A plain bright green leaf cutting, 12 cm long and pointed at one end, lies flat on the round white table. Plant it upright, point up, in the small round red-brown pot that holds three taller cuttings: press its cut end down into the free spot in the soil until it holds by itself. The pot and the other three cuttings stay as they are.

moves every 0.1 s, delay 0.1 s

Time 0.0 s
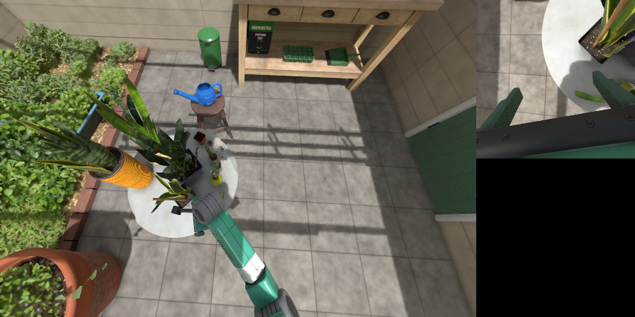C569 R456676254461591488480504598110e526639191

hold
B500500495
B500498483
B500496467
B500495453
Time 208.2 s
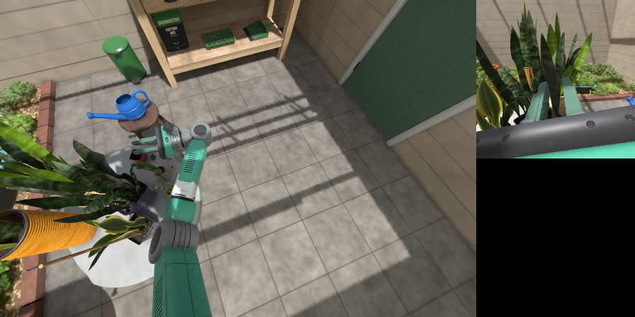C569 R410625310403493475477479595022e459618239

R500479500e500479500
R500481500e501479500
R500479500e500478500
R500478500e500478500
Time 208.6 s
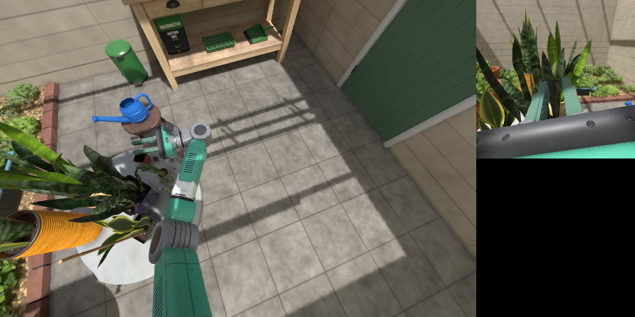C569 R410625310403493475477479595022e459618239

R500478500e500478500
R500479499e500478500
R500479500e500478500
R500481500e502479501
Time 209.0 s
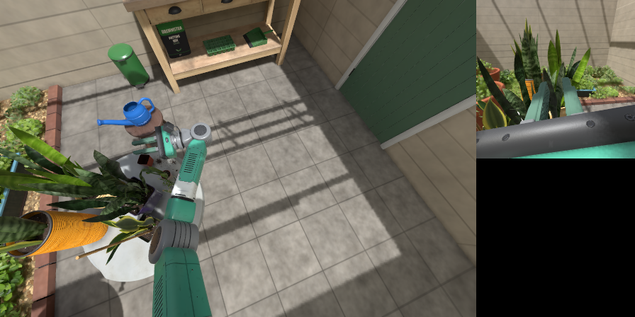C569 R410625310403493475477479595022e459618239

R500487500e503482501
hold
R500499500
hold
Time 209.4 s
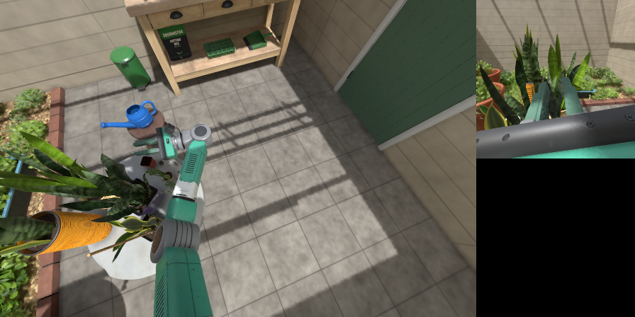C569 R410627310403493475477479595022e459617239

hold
hold
R501502499499503497503
R502506497497506493508
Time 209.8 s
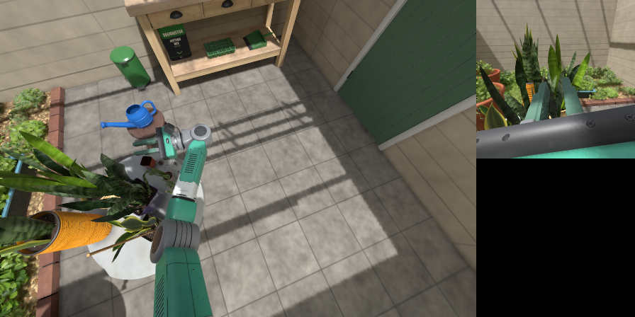C569 R410627310403493475477479595022e459617239

R503510494495508489500
R504511495495510487506
R504512494495511487500
R504513494494511486505
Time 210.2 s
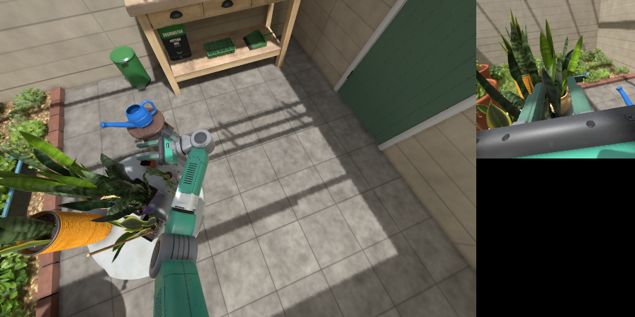C569 R412631308401508489488488599036e458622231

R505513494494511486500
R505512494494511486506
R504513493495512487500e507515473
R502514493495513488509e509515473
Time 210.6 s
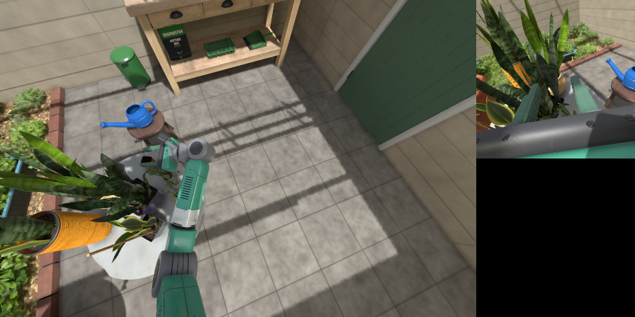C569 R414636305404528503503498600047e457628220

R500516493495514488500e510514471
R498517493496515489508
R497517492496515489500
R498517491496515490509
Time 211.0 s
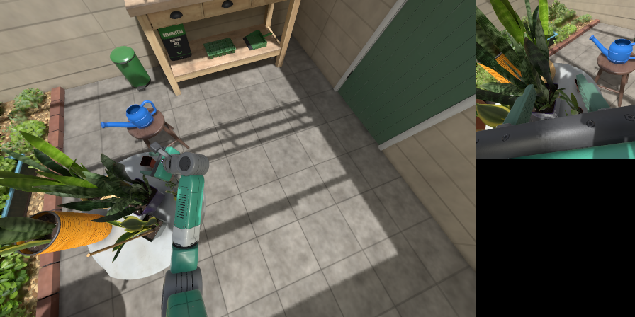C569 R414643302413545520524503597064e462634208

R498517492496515490500
R499518492496515489509
R498517492496515489500e515507481
R498517492496515489509e513506483
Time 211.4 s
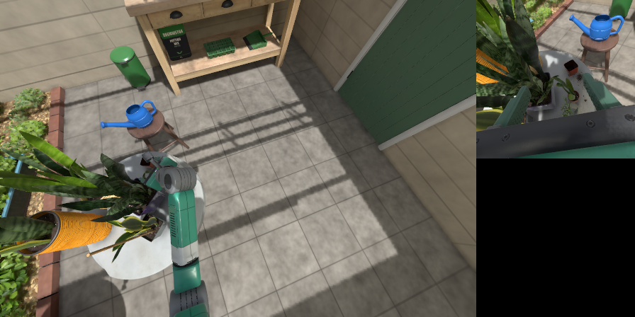C569 R413650299425557533542504591082e467638197

R497518492496515490500
R494519493496516491510
R491522495496517492500
R488525497496517494506e468488480
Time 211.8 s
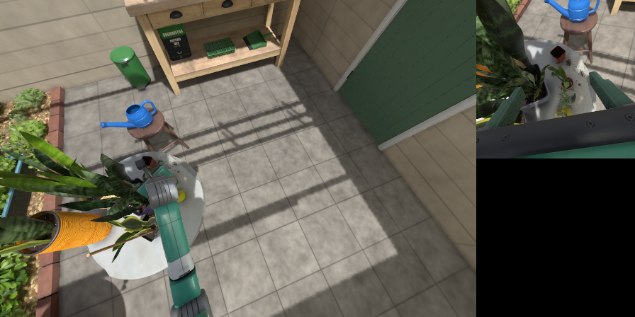C569 R411659296445570545564501577101e469639190

R488523499496514496500e458482480
R488518498496511496503e460480484
R493513499498509497500e471484489
R495509499499507498500e479488492
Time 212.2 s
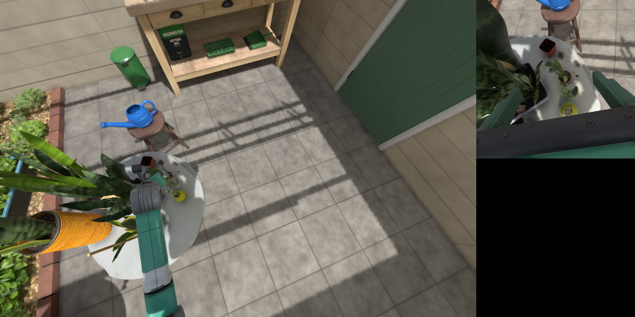C569 R407667296457575550577501564110e455633183

R497505499e488493496
hold
hold
hold
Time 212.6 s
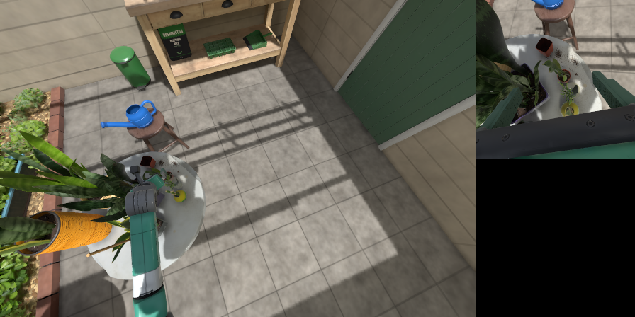C569 R406669295462576552580500559110e450630181

hold
R497502503501501501467
R495505506502503502460e491494498
R492507508504504503460e485489497
R491507509505504503460e484488497
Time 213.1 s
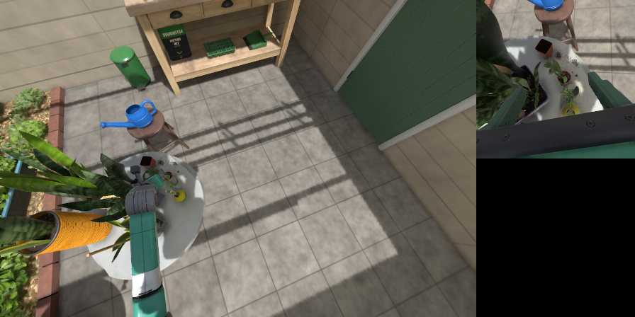C569 R405670297462575554581500558086e448629181

R493506510504503502465e489492502
R496505509
R498504506
R499504504
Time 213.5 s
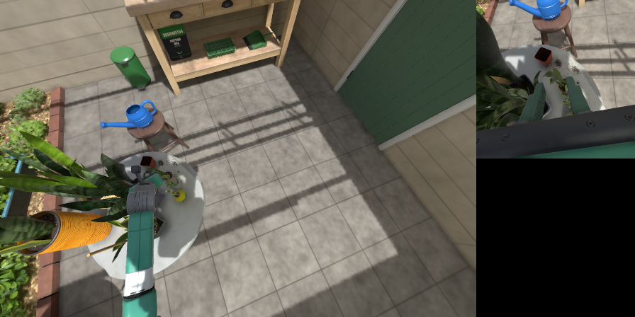C569 R402673300462571559584500555033e444626182

R498502502
hold
hold
hold
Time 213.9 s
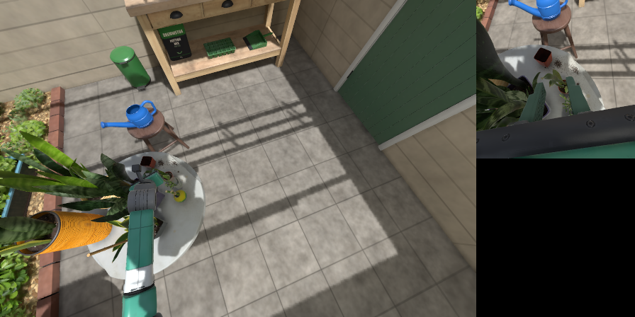C569 R401674302462571559584500555033e443626183

hold
R500499501
R499498502
R499498503
R498498503
hold
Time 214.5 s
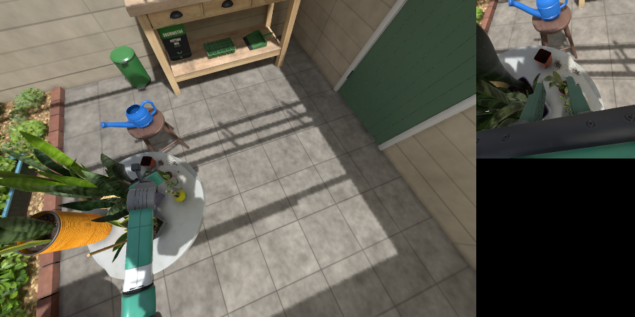C569 R401673302462571559584500555033e443625183

R498498502
R499499502
hold
R499501501
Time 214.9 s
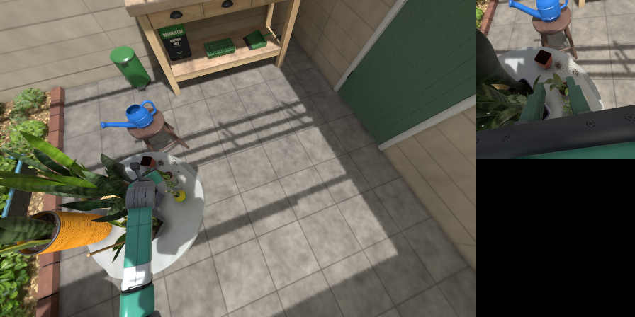C569 R400673303462571559584500555033e442625184

hold
R499500501
R500500501
R500499502
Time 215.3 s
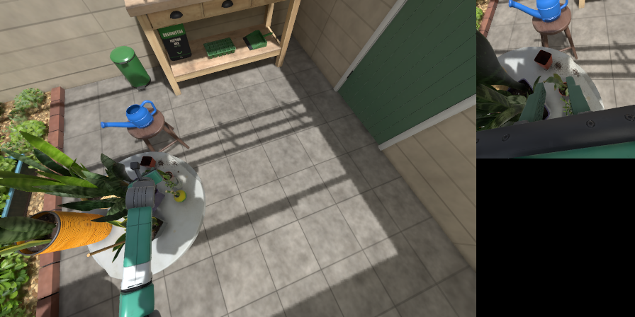C569 R400673304462571559584500555033e442625185

R501499502
hold
R500499501
R500500501
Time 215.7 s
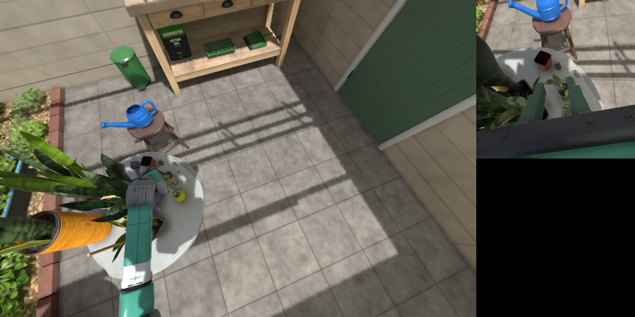C569 R400673304462571559584500555033e441624185

R500500501
hold
hold
hold
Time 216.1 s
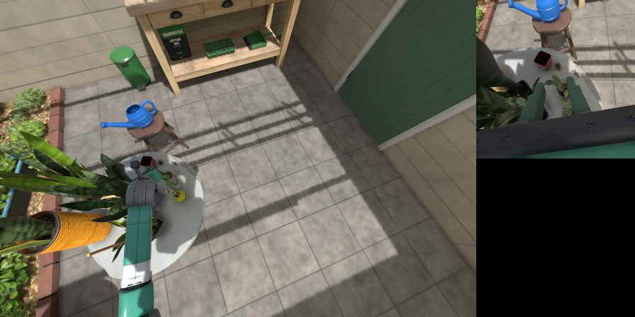C569 R400673305462571559584500555033e441624186

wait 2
R501500501
R502499501
R502499501
R501500501
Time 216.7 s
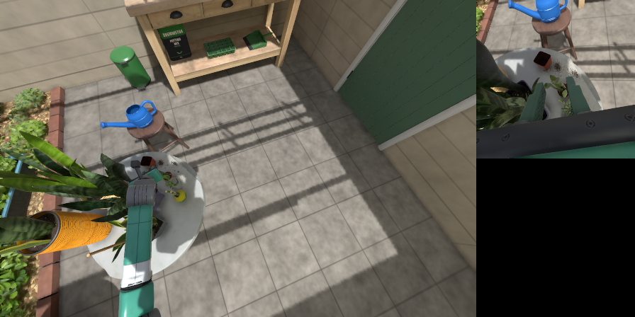C569 R401672305462571559584500555033e441624186

R501500501
R501500501
R501499501
R501499502
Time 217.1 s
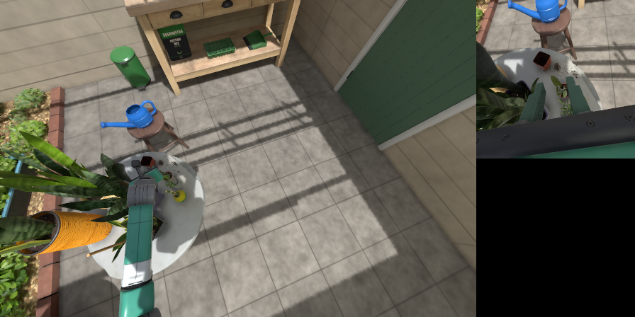C569 R401672305462571559584500555033e441624186

hold
R502500501
hold
R502500501
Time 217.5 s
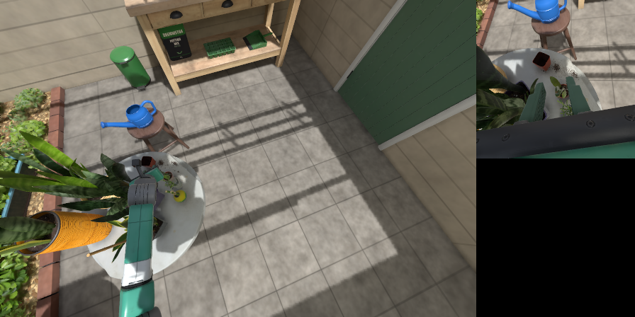C569 R402672306462571559584500555033e441624187

hold
R501500501
R501500501
hold
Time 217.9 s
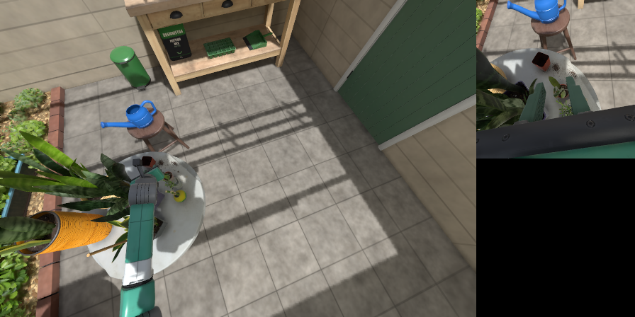C569 R402672306462571559584500555033e441625187

hold
hold
R501496498
R504492497500499500500
R508492498500497500500
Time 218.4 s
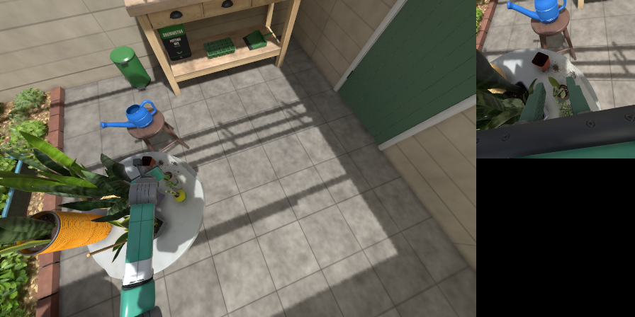C569 R402671306462571559584500555033e441624187

R513495501500496500500e512510503
R515498503500495501500
R515501504500494501500
R513504506500494500500
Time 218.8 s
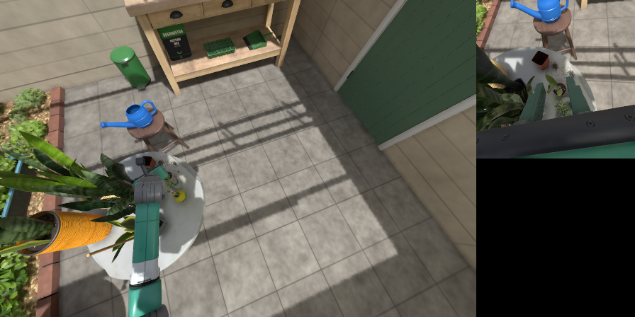C569 R406669306459571557581500558033e445627187

R510507506500495500500
R505509504500497500500
R501509502
R499508501
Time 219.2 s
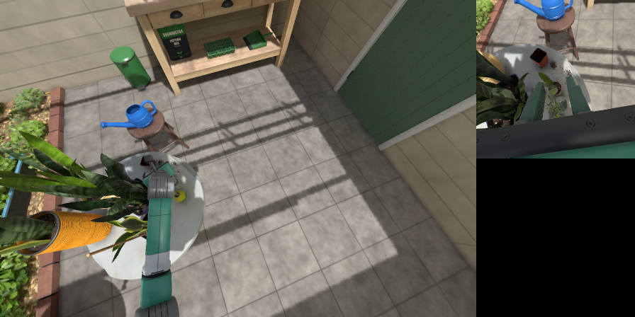C569 R411672308454571554576500565033e449630191

R500506502
R499503501
R498501499
R497501498
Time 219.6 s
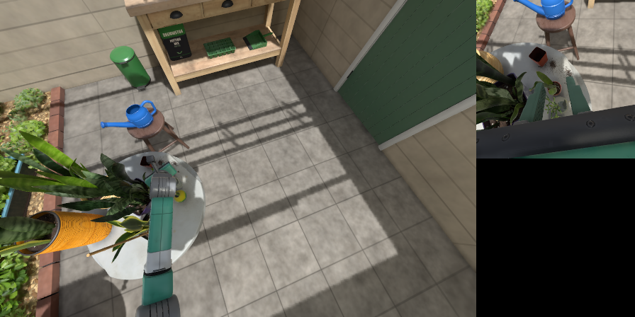C569 R411674309454571554576500565033e449630191

R497501499
R497500499
R498499499
R498500499
